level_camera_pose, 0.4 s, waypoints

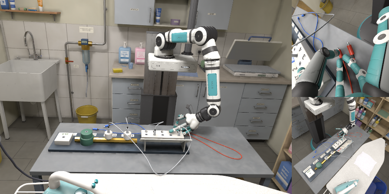R 229 686 1101, -71 67 22, 61 74 -29, 13, tips 0 -16 147, 112 -37 129, 10 8 146, -10 11 147, -109 -35 133. Base. Camera 706, 2 40 92, 100 -6 0
R557672525429567522561574471013t500500500i500500500m500500500r500500500l500500500 B500500500

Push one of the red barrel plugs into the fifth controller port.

R557673525429567522560574471004t500506497i497502503m494498498r505496498l500500499 B499500500
